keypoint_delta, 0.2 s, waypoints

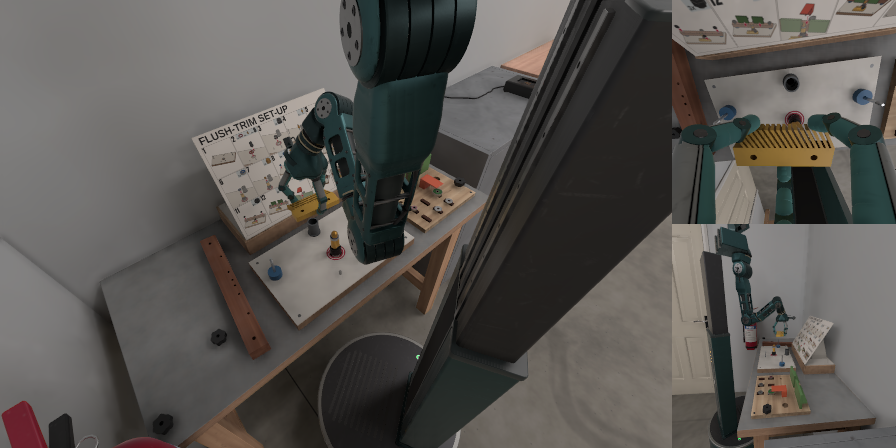R -88 521 586, -1 100 0, 100 1 3, 68, tips 0 -40 152, 35 20 151, -39 23 152. Base. Camera 709, -3 72 69, 100 5 0

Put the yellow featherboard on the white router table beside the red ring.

R536525470515500497485500504t500512497i484491495m521488494 B500500500
